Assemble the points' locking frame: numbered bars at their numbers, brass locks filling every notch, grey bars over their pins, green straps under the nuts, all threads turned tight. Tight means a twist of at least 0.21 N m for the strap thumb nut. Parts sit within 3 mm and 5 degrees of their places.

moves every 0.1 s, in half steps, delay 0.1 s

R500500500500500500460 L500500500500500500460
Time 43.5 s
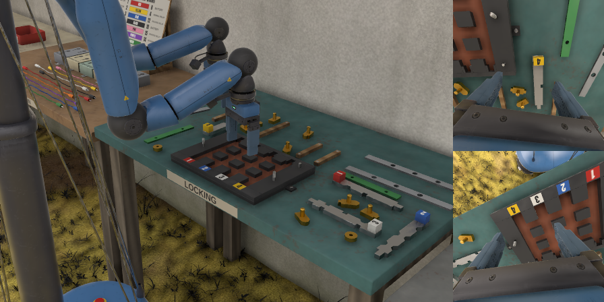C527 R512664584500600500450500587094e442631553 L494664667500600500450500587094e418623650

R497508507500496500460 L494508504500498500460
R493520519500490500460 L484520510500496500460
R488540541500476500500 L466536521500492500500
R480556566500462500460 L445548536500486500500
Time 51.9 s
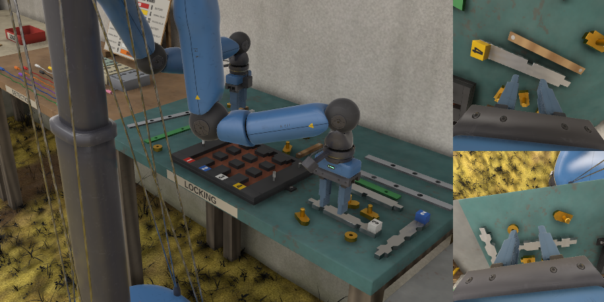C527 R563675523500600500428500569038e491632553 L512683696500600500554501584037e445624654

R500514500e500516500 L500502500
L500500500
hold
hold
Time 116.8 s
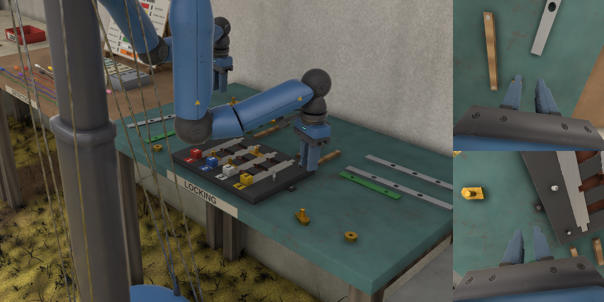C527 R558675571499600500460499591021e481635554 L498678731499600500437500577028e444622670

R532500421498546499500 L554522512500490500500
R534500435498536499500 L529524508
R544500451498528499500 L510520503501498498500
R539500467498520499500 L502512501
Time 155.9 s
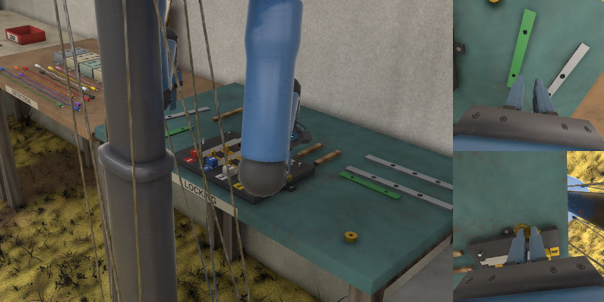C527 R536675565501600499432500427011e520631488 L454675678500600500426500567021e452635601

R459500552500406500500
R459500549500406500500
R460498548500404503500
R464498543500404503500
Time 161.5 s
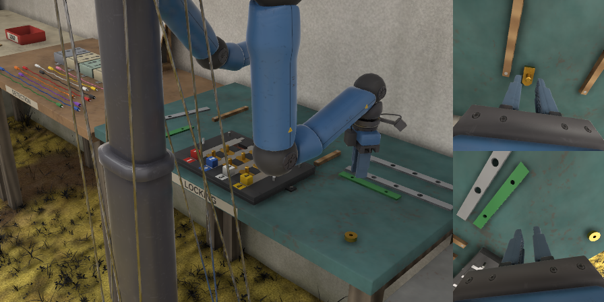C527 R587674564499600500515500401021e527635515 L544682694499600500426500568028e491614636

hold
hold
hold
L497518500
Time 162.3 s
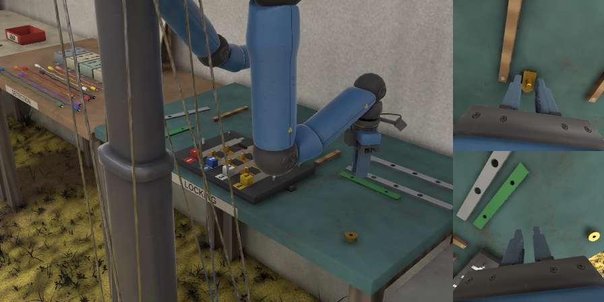C527 R587674564500600500515500401021e527635515 L544689694499600500426500568028e492613637

L500504500
L500502500
hold
hold
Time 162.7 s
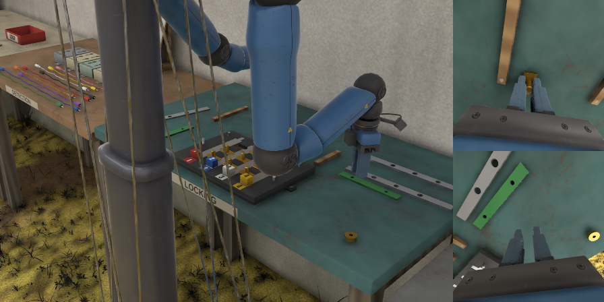C527 R587674564500600500515500401021e527635515 L544691694500600500426500568012e492612637

hold
hold
L498486499
L498470499
L497448495500504500500
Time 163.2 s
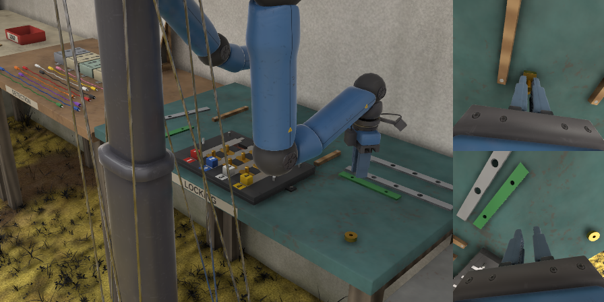C527 R587675564500600500515500401021e527635515 L544690694499600500426500568011e492613637

L492434484500512500500
L482444465500526500500
L471462447500542500500
L461482424500560500500
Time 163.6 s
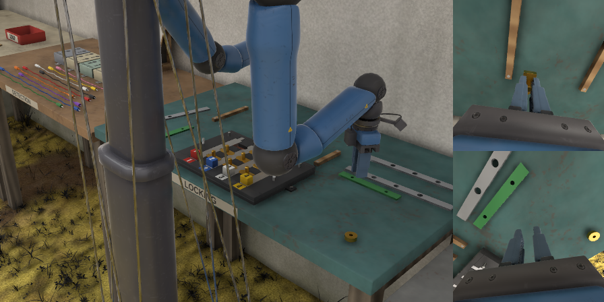C527 R587674564500600500515500401021e527635515 L542678690500600500434500575011e488618632

L453494407500572500500
L447500400499578502500
L445500396499582502500
L445502396499582502500
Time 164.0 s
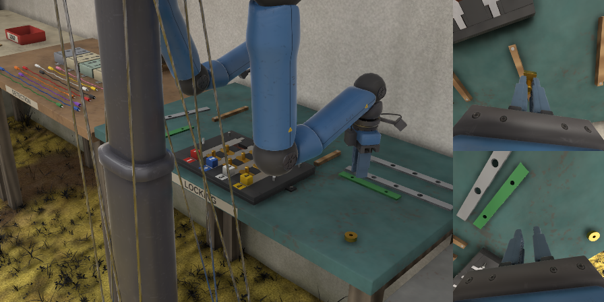C527 R587674564500600500515500401021e527635515 L532675671500600500479500598011e475629616

L445502396499580502500
L445500398500580500500
L449502404500576500500
L458504421499564502500
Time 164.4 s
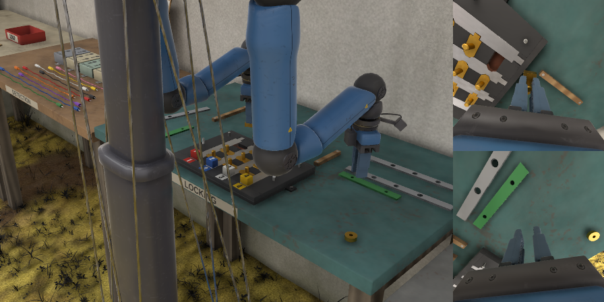C527 R587674564500600500515500401021e527635515 L520675648500600501540499592011e459635599

L469508440499550502500
L481524462499530502500
L489536481498516499500
L496534492
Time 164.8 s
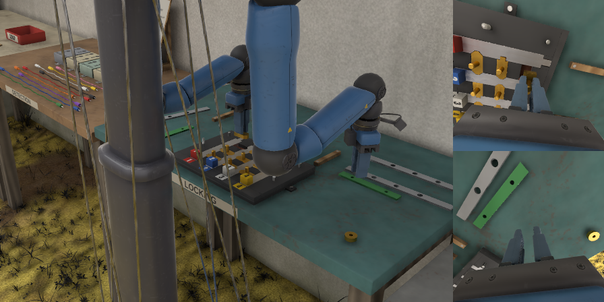C527 R587674564500600500515500401021e527635515 L513678634499600501571500570011e448635590

L498524499
L500512500
hold
hold
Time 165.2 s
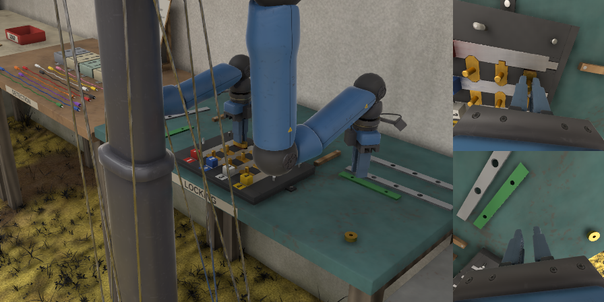C527 R587674564500600500515500401021e527635515 L512684634500600500573500568011e446635589

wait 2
L500500500502502501500
L498504499
L498506499
L499506502
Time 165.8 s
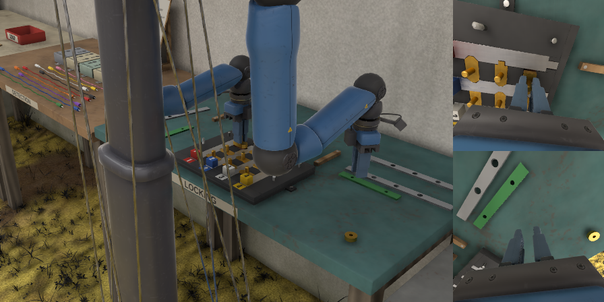C527 R587674564500600500515500401021e527635515 L512684634500600501574500567011e446635589

L499506502
L500508500
hold
L500500500
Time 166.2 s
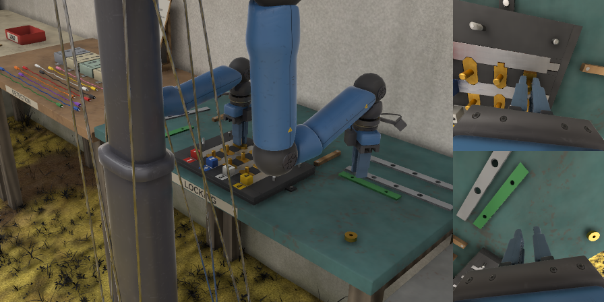C527 R587674564500600500515500401021e527635515 L512686634500600501574500567011e446635589

hold
hold
L500504500
L500510500500500500510
L500508500
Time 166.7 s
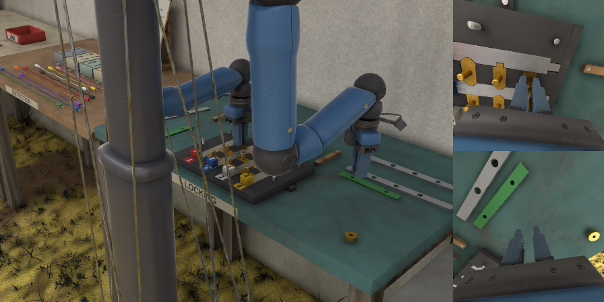C527 R587674564500600500515500401021e527635515 L512687634500600501574500567011e446635589

L500504500
hold
hold
hold
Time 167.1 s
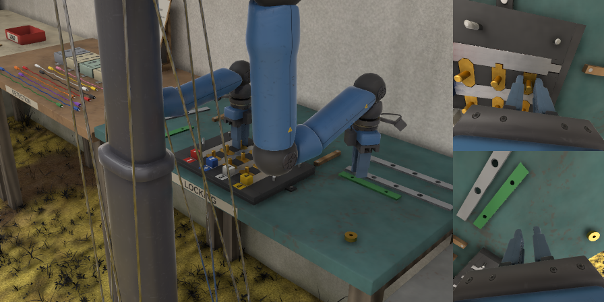C527 R587674564500600500515500401021e527635515 L512688634500600501574500567021e446635589

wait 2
L498486499
L499472502500500500517
L497458513500496500500
L493452528500490500500
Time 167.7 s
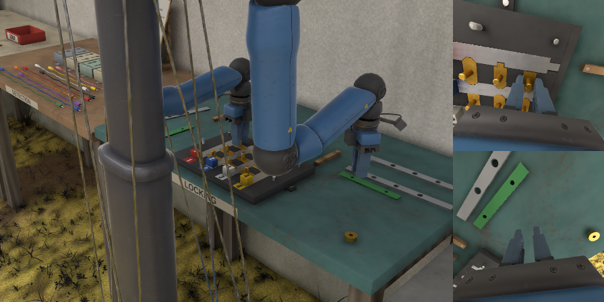C527 R587674564500600500515500401021e527635515 L512685634500600501574500567021e446635589

L483468550499482502500
L470486571499474502500
L446496582500466500500
L421500581500458500500
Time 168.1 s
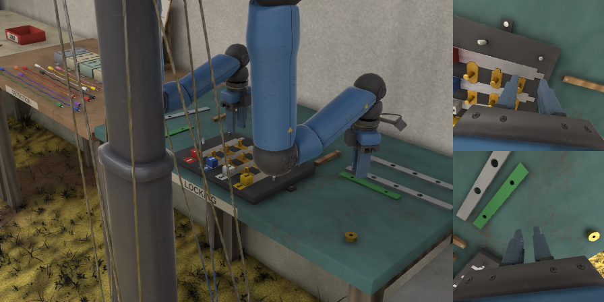C527 R587674564500600500515500401021e527635515 L508678644499600500564500577038e450635592

L408500572502450501500
L406498568502444501500
L414498574502442501500
R500500500 L420500585502444501500
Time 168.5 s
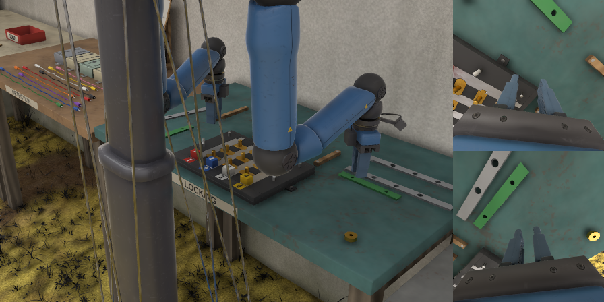C527 R587674564500600500515500401021e527635515 L489678661500600500532500595038e451635593

L422502589502444501500
L424500590502442501500
L425500589502444501500
L424500588502448501500
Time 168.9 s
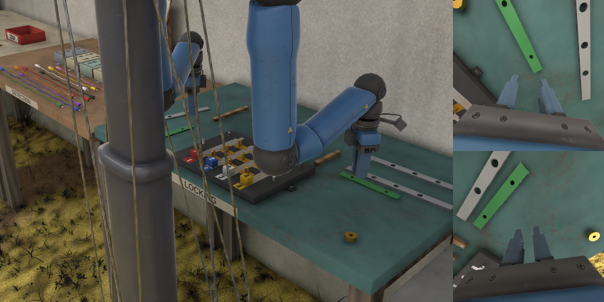C527 R587675564500600500515500401021e527635515 L472678680500600500489500599038e454634604

L429500581500456500500
L438502573500464500500
L453514557502472501500
L468526541502482501500
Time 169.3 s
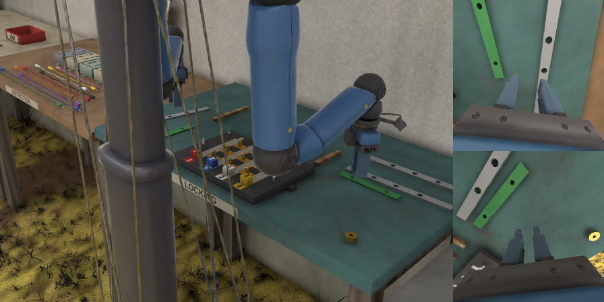C527 R587674564500600500515500401021e527635515 L456678698500600499456501590038e452631619

L483528522502490501500
L494522508
hold
L501502498
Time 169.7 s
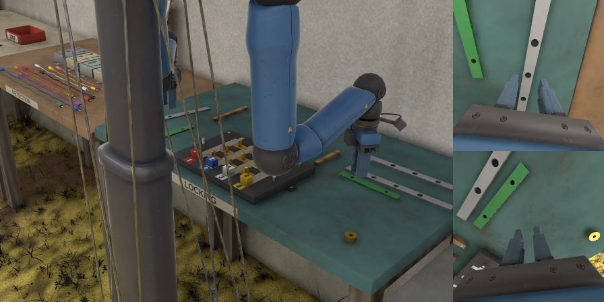C527 R587674564500600500515500401021e527635515 L451684704500600500448500585038e451630624

hold
hold
L500514500
L503528500
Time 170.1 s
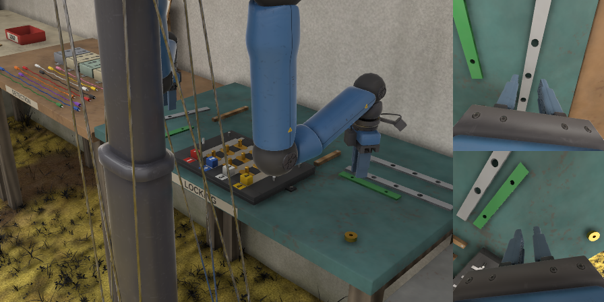C527 R587674564500600500515500401021e527635515 L451684704500600500448500585038e451630624

L503534500
L501532498
L500526500
L500520500500500500462
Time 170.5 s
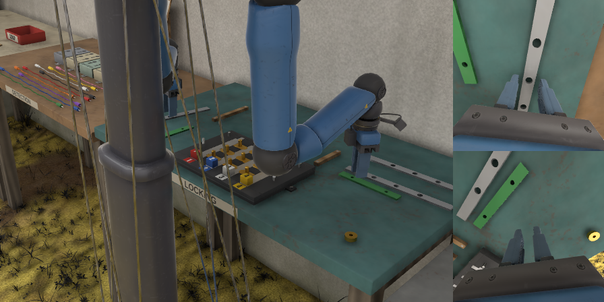C527 R587674564500600500515500401021e527635515 L451691704500600500448500585038e451630624

L500512500
hold
L500500500
hold
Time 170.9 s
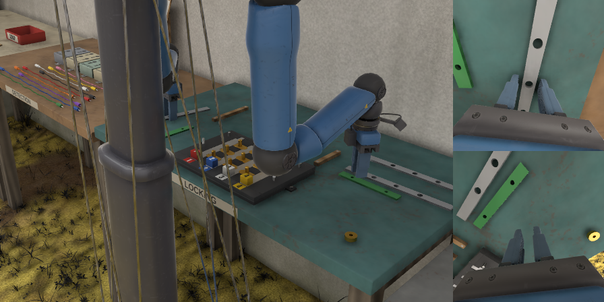C527 R587674564500600500515500401021e527635515 L451694704500600500448500585038e451630624

hold
hold
hold
hold
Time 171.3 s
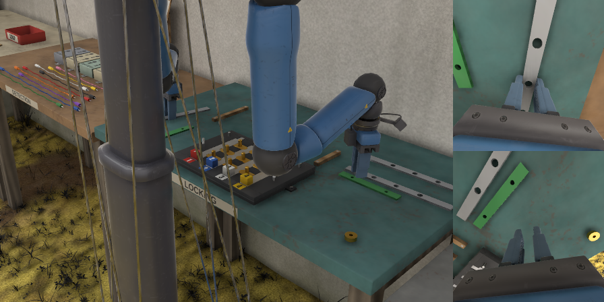C527 R587674564500600500515500401021e527635515 L452694704500600500448500585024e451630624

L500486500
L500470500
L501448498
L505430491500502500500
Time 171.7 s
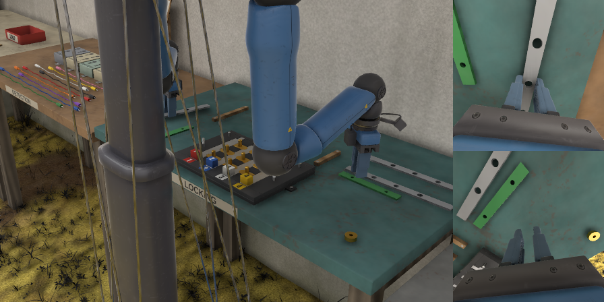C527 R587674564500600500515500401021e527635515 L452690704500600500448500585024e451630624

L511430476500508500500
L521446458500516500500
L533470435500524500500
L544488415500530500500
